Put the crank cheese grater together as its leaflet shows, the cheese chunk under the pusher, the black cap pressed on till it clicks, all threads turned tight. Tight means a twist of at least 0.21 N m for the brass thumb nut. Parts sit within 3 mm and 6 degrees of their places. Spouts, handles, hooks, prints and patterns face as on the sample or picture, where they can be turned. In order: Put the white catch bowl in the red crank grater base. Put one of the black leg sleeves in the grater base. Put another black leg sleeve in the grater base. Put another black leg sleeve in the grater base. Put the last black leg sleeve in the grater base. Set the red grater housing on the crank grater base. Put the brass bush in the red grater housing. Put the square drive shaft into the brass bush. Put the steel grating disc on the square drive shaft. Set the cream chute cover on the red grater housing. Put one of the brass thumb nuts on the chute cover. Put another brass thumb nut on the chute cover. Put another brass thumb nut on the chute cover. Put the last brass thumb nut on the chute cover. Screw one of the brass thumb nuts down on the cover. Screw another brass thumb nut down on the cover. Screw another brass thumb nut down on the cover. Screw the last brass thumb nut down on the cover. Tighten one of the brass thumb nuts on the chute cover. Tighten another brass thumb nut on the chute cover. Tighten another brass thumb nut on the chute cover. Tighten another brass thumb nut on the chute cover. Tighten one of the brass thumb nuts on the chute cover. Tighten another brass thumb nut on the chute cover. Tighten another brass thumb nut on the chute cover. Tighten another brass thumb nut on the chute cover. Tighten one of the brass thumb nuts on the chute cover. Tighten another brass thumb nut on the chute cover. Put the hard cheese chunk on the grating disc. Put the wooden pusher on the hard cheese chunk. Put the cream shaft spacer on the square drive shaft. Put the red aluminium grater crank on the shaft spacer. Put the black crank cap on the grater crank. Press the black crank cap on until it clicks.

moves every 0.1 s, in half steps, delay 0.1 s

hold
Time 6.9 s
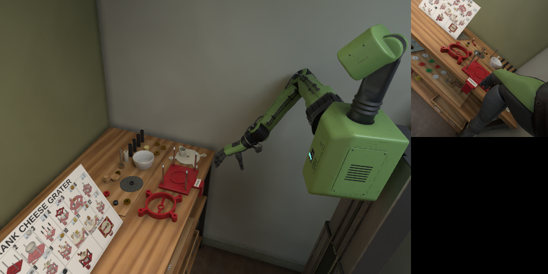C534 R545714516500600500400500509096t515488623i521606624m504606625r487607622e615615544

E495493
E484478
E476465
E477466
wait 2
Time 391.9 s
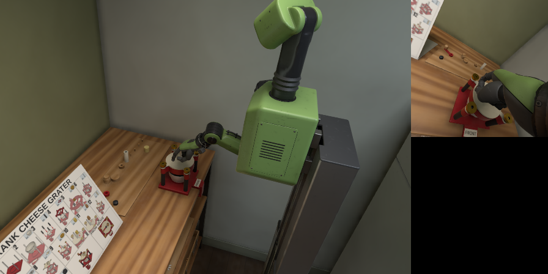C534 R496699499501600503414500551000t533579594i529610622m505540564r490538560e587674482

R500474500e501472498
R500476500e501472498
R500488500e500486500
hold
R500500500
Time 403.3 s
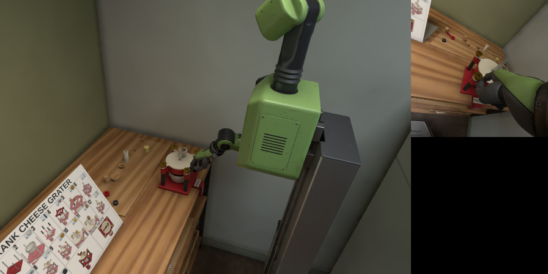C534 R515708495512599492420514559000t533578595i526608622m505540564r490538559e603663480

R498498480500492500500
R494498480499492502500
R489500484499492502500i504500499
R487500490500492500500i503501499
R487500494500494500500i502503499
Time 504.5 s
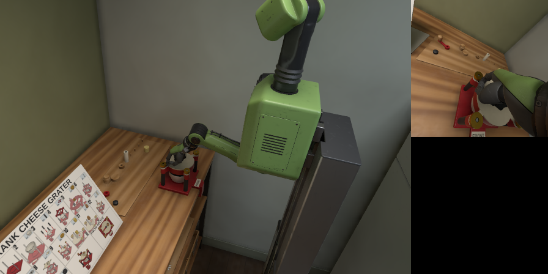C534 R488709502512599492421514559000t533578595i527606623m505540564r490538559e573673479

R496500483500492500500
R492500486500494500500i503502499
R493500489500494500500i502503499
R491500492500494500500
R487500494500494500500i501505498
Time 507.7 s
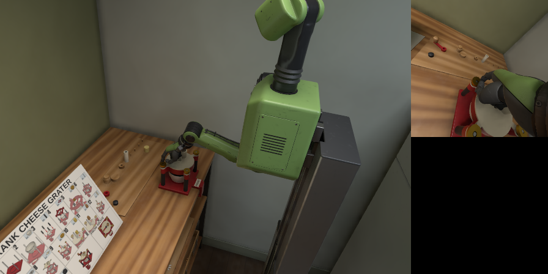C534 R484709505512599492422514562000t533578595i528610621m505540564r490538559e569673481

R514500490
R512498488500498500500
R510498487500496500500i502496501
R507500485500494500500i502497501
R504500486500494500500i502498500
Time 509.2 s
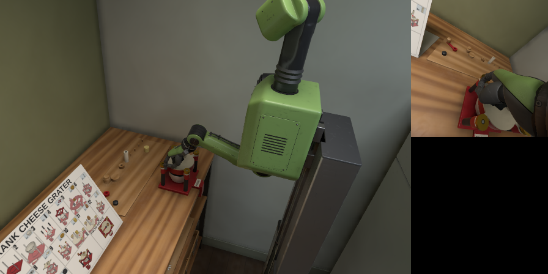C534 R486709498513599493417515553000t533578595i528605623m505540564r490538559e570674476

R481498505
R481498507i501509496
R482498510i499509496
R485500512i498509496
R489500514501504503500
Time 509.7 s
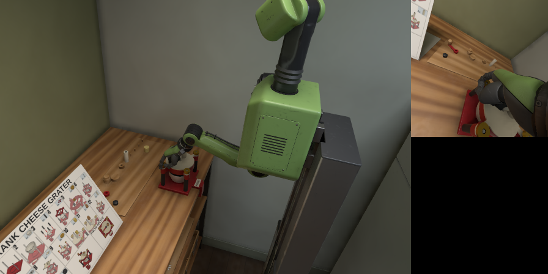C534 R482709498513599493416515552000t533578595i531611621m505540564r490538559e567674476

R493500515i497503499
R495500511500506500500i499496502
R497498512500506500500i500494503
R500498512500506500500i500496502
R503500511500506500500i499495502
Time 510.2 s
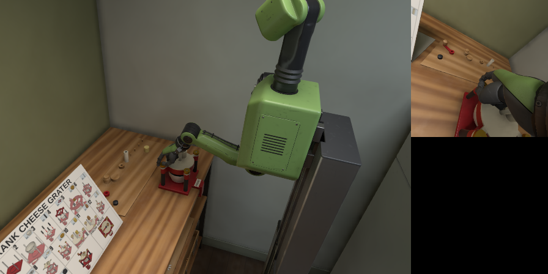C534 R480709501512599493418514555000t533578595i530614620m505540564r490538559e565674479

R506500513500506500500i498494502
R508500510500506500500i498495502
R510500506500506500500i498495502
R513500506i498495502
R516500505501504498500i498494502
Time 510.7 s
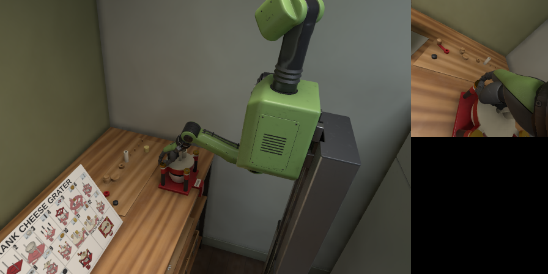C534 R481709504511599492421514559000t533578595i530612620m505540564r490538559e566674481

R518500502500504500500i498493502
R517500499500504500500
R517500496i499493502
R516500493i500494502
R515500491i500494502
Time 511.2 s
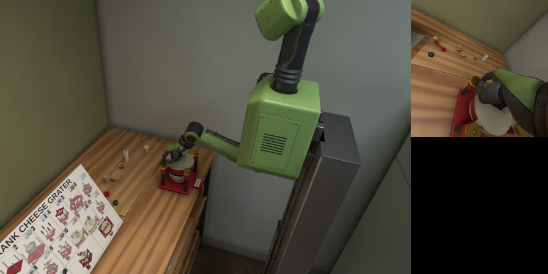C534 R485709505511599492423514562000t533578595i527610621m505540564r490538559e570673481

R512500488500498500500i501494502
R510500487500496500500i502497501
R507500488500496500500i502500501
R506500487500494500500i502502500
R501500487500494500500i502501500
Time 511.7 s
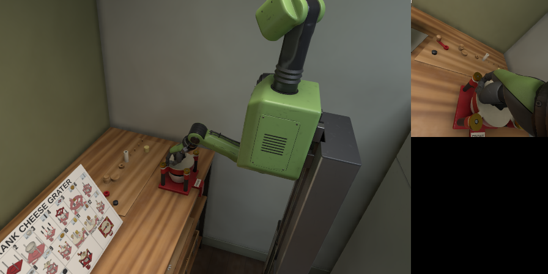C534 R488709502512599492421514560000t533578595i527605623m505540564r490538559e573673480

R499500486500494500500
R495500485500494500500i503501500
R492500486500494500500
R491500488500494500500
R491500492500494500500i501502499
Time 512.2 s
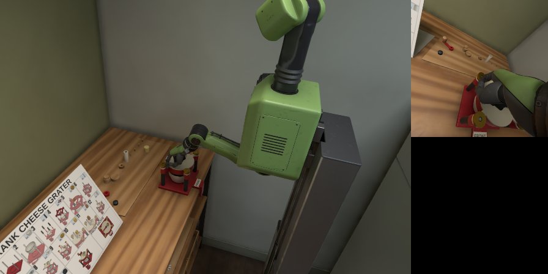C534 R487709499512599493418514556000t533578595i529605624m505540564r490538559e573674477

R490500494500494500500i501503499
R486500496500496500500i501504498
R483500497500496500500i501505498
R482500498i501507497
R483500501i501509497
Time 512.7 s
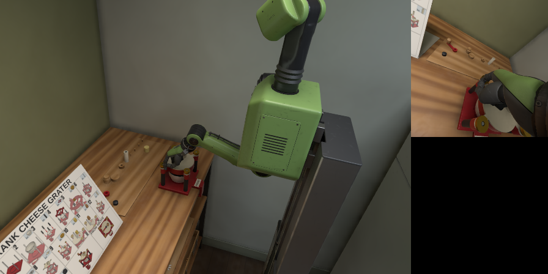C534 R485709498513599493416514552000t533578595i529602624m505540564r490538559e569674476

R484500507i501510496
R485498509i500511496
R486498510i499511495
R490500513500504500500i498509496
R493500515500506500500i497506498
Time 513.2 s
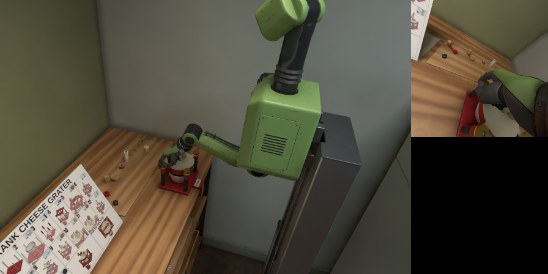C534 R481709499513599493416514552000t533578595i531614619m505540564r490538559e566674477

R494500513500506500500i499497502
R497500512500506500500i499494503
R500500512i500496502
R503500511500506500500i499495502
R505500510500506500500i499495502
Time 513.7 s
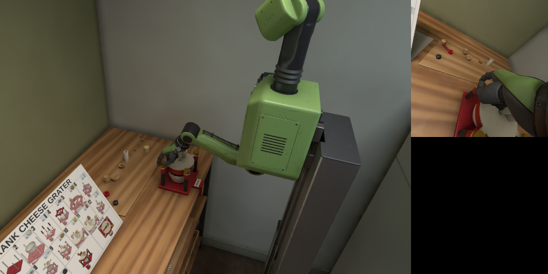C534 R480709502512599493418514556000t533578595i529614620m505540564r490538559e565674479

R508500510500506500500i499495502
R509500508500506500500i499495502
Ri498494502
R506500501i498494502
Ri498494502
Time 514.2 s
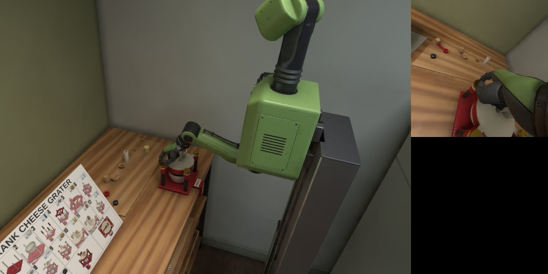C534 R481709504512599492421514560000t533578595i530612621m505540564r490538559e566674480

Ri498494502
Ri498494502
hold
Ri499494502
hold
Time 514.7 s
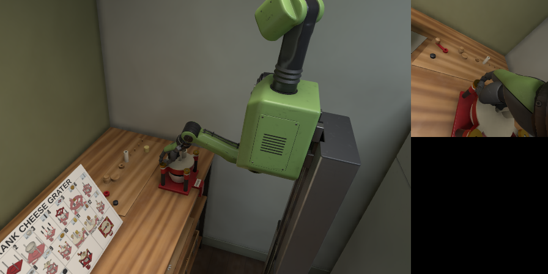C534 R481709504512599492421514560000t533578595i528611621m505540564r490538559e566674481

hold
R508500498i499493503
R514500499500502500500
R517500499
R518500497500502500500
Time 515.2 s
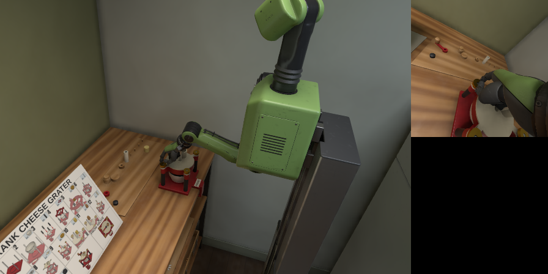C534 R482709505511599492422514561000t533578595i528611621m505540564r490538559e568673481

R518500494i501493502
R514500492
R513500490
R512500488i503496501
R508500486500496500500i503497501
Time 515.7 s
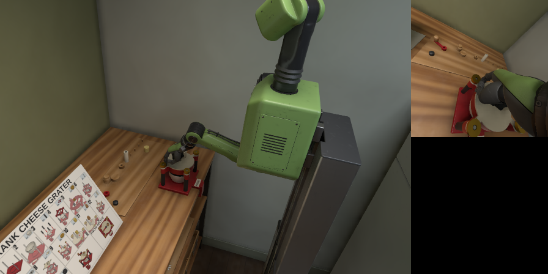C534 R486709504511599492422514562000t533578595i527607622m505540564r490538559e571673481

R507500485i503498500
R505500484500494500500i503500500
R502500485500494500500
R498498485500492500500i503502499
R493498484500492500500i504502499
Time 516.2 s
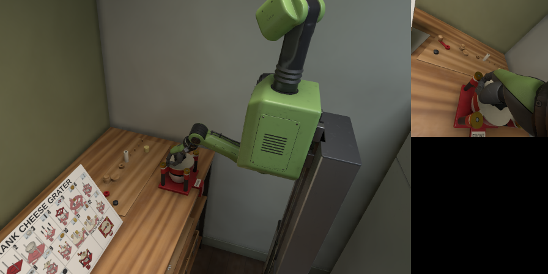C534 R488709502512599492421514559000t533578595i528605623m505540564r490538559e573673479

R491500485500492500500i504503499
R490500487
R487500490500494500500i503505498
R486498492500494500500i502506498
R485498493i502507498
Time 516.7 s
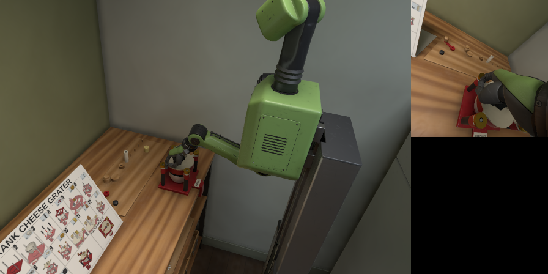C534 R487709499513599493417514555000t533578595i530604623m505540564r490538559e571674477

R482500496499496502500
R479500499i501509497
R480500502
R482498506i500509497
R485498509i499510496
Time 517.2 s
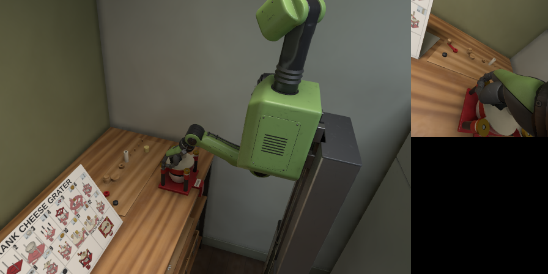C534 R484709498513599493416515553000t533578595i531605623m505540564r490538559e569674476

R488498512i499509496
R490498513502502501500i498509496
R492498514500504500500i497506497
R494500513500506500500i496503498
R497500512500506500500i498495502
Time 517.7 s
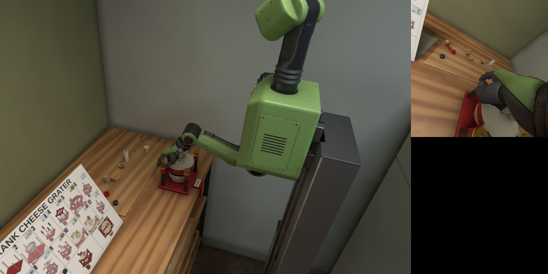C534 R480709500513599493417514554000t533578595i530617618m505540564r490538559e565674478

R498500511500504500500i499493503
R502500508500506500500i500496502
R505500508500506500500i500497502
R509500508500506500500i500496502
R509500508i499495502
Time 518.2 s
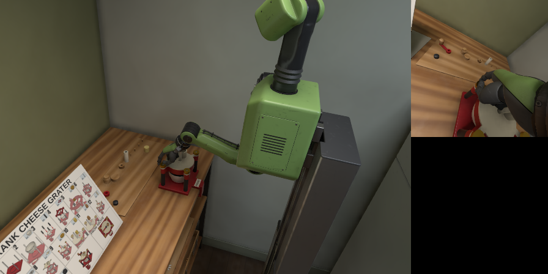C534 R480709503512599492420514558000t533578595i529614619m505540564r490538559e565674479

R510500506500504500500i499494503
R512500503500504500500i498493503
R516500501500504500500i498492503
R517500499i498493503
R517500496i499493503
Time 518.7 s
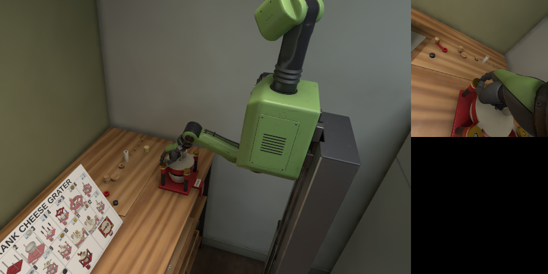C534 R483709504511599492422514561000t533578595i528612621m505540564r490538559e568673481

R516500493i500492503
R514500490
R512500488i501493502
R510500487500496500500i502495501
R507500485i503496501
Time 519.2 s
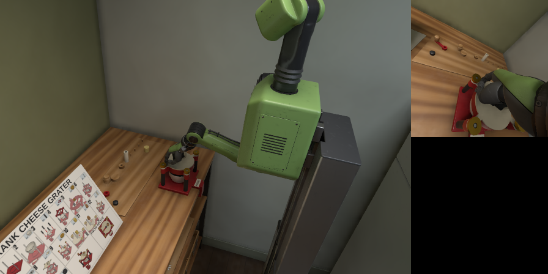C534 R487709503512599492422514561000t533578595i526606623m505540564r490538559e572673480

R504500486500494500500i503498500
R501500487500494500500i503499500
R498500485500494500500i503500500
R496500483500492500500i504502499
R493500484500492500500
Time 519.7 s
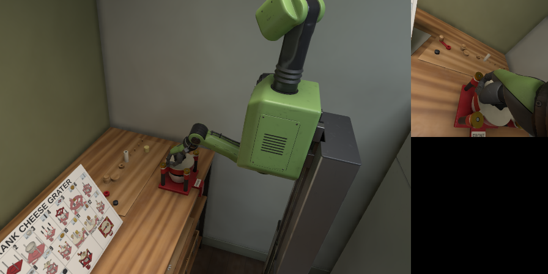C534 R488709501512599493420514559000t533578595i527604623m505540564r490538559e573673479

R490500487500494500500
R486500492500494500500i502506498
R487500494500494500500i501507498
R486498496i501508497
R485498498500496500500i501509497
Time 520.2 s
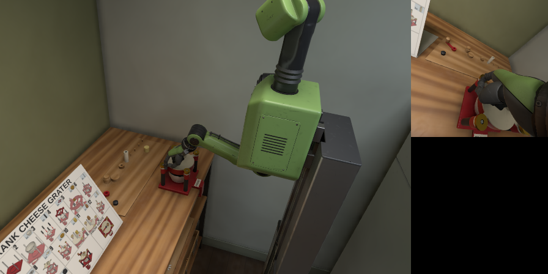C534 R486709499513599493417514554000t533578595i530603623m505540564r490538559e571674477

R481498500i500510497
R482500503i500512496
R482500506
R485500509i499511496
R484498514501502503500i498512495
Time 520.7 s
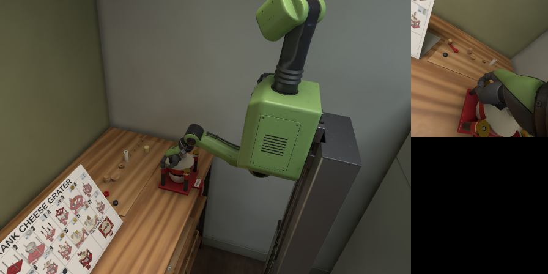C534 R483709498513599493416515552000t533578595i531605623m505540564r490538559e567674476

R485498517501504503500i498513495
R487498518500506500500
R490498520500506500500i497512495
R498500515500506500500i497505497
R503500511500506500500i499495502
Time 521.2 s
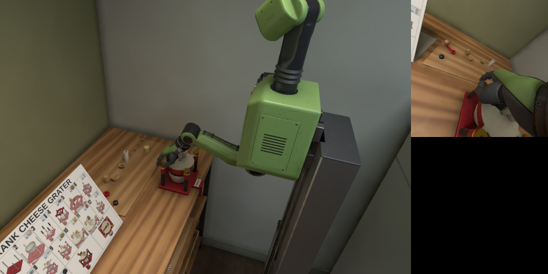C534 R480709501513599493417514554000t533578595i529618618m505540564r490538559e565674477

R504498509500506500500i500491504
R504498509500506500500
R505500510500506500500i501496502
R509502508500506500500i499496502
R513500506i499495502
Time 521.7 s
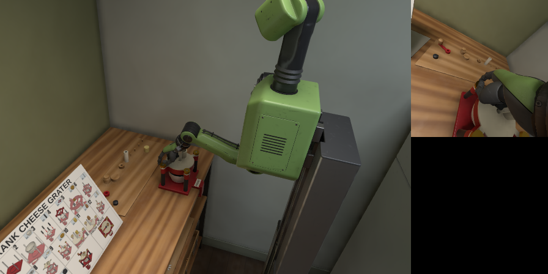C534 R481709504512599492420514559000t533578595i530613620m505540564r490538559e566674480

R514500504500504500500i499494502
R513500501500504500500i499493502
R513500498i499493503
R511500497i499493503
Ri500492503
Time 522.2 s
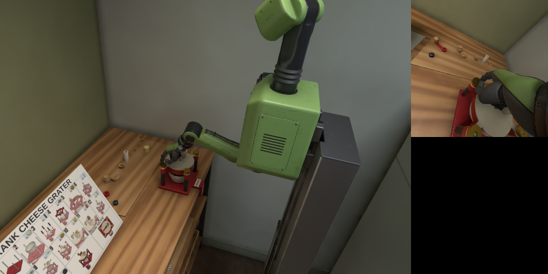C534 R483709505512599492422514561000t533578595i528612621m505540564r490538559e569673481

hold
Ri501494502
R500500496
R506500494i502495502
R510500492
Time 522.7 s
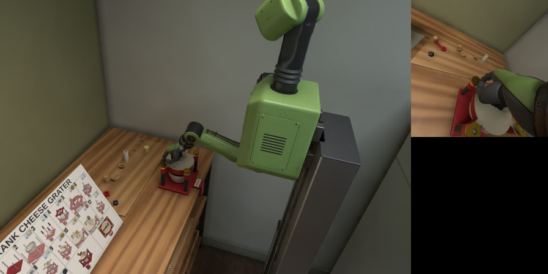C534 R484709505512599492422514562000t533578595i527609622m505540564r490538559e569673481

R512500488
R513500487i502494502
R511500486500496500500i503494502
R508500484500494500500
R503500483500494500500i503497500
